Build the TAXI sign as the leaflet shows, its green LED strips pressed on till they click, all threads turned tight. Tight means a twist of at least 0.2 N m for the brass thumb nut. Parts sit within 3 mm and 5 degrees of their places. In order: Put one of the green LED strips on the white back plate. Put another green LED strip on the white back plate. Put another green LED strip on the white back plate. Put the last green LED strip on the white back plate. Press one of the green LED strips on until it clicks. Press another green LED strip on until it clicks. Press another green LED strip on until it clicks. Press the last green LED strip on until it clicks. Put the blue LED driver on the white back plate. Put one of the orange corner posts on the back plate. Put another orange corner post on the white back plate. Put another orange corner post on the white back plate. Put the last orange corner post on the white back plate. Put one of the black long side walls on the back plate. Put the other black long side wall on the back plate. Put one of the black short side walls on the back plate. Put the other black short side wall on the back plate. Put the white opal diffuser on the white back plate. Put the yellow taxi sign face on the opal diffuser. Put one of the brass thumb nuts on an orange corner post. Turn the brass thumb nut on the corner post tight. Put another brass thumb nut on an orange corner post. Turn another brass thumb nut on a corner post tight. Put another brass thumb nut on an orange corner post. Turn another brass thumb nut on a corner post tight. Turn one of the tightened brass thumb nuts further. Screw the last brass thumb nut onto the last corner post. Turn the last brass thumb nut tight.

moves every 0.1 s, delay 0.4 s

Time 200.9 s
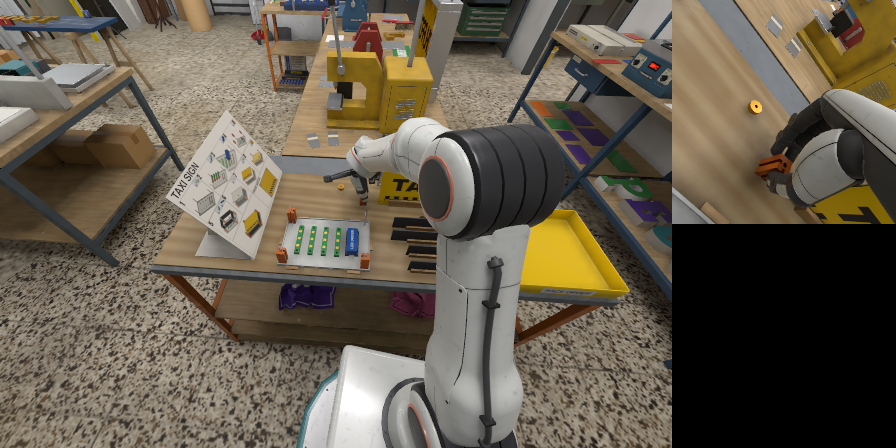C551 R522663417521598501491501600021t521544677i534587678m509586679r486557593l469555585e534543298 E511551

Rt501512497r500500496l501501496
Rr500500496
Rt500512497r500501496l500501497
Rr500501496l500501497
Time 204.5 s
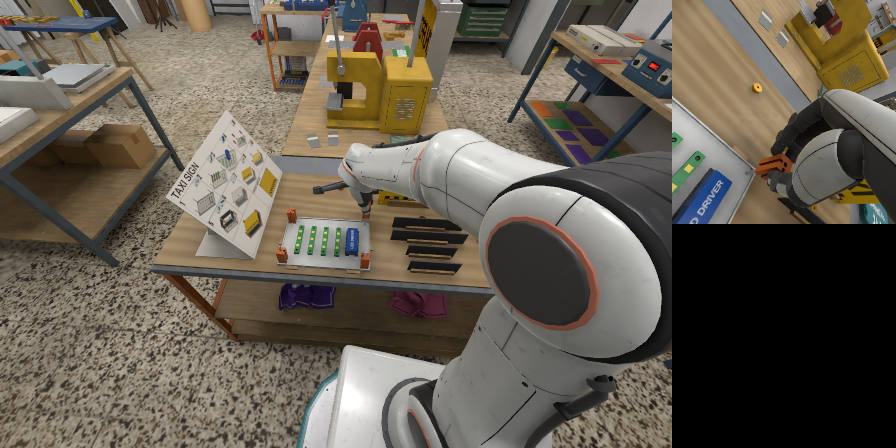C550 R522650389523597500501500600019t522546677i534587678m509585678r486561580l469559573e537532271 E511551

R500508498
hold
hold
hold
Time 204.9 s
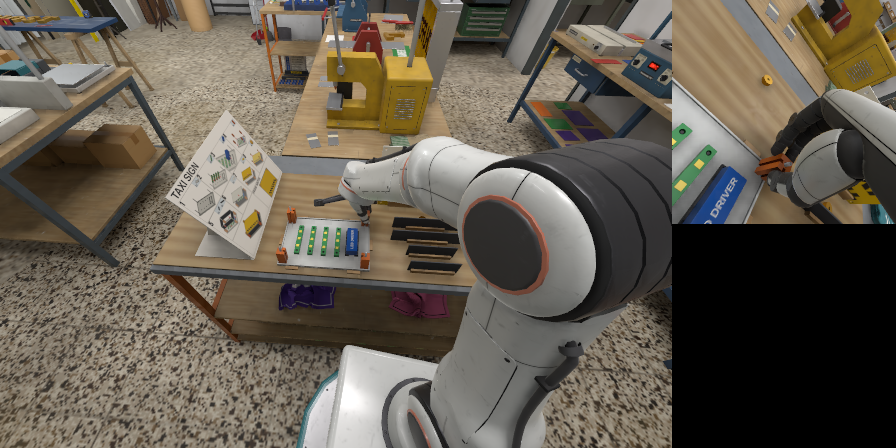C550 R522660389523597500501500600019t521546676i534587678m509586679r486561580l469559573e535533276 E511551

Rt500506498i500497499m500496498
Rt500499500i500499500m500499500
Ri500501500m500501500
Rt500499500i500502500m500501500
Rt500498500i500502500m500502500
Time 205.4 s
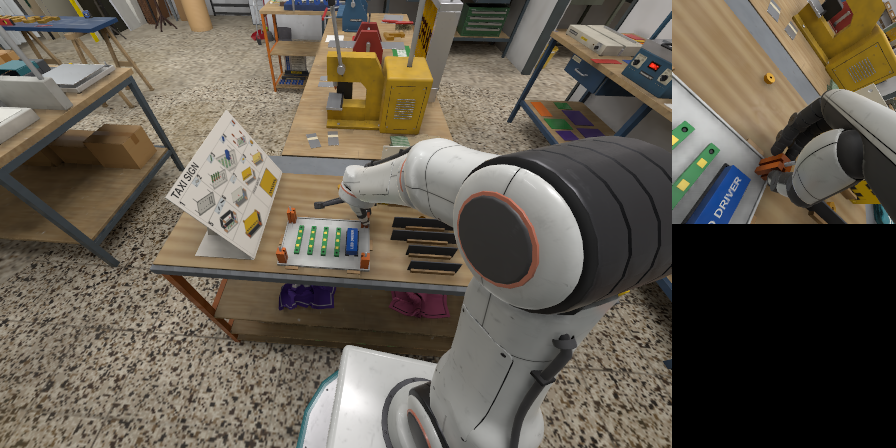C550 R522661389523597500501500600019t521546676i534587678m509586679r486561580l469559573e535534278 E511551

R501499499t500497500i500503500m500502500
Rt500496500i500505500m500506499r500499502l501498503
Ri500503500m500505499r500497509l501496505
Ri500501500m500503499r500499507l501498507
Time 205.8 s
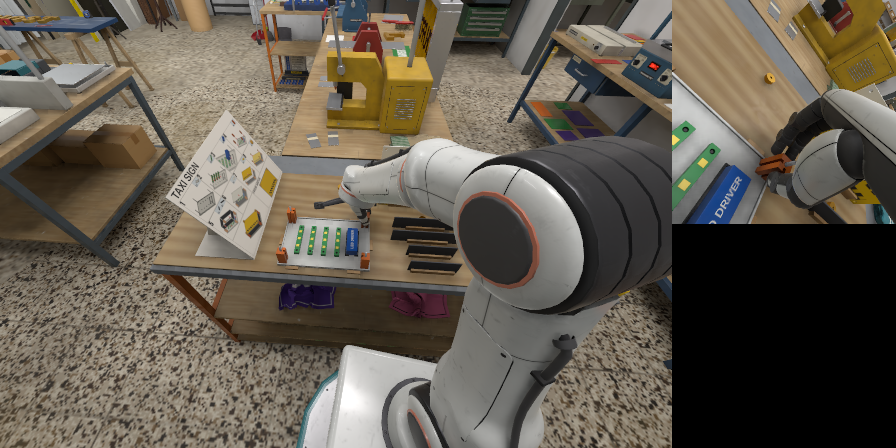C550 R521661389523597500501500600023t521545677i534589678m509588679r486561580l469559573e535534278 E511551

Rr500499503l500499505
Rt501499500r500500503
Rl500500502
Rr500500503l501500502
